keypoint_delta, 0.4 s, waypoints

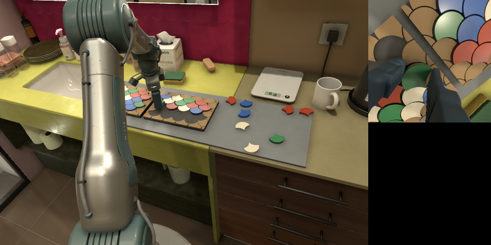R -186 625 863, -4 97 23, -18 -23 96, 37. Base. Camera 1500, -8 67 74, 99 12 0

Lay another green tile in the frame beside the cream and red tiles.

R502502499498499505500502493 B500500500
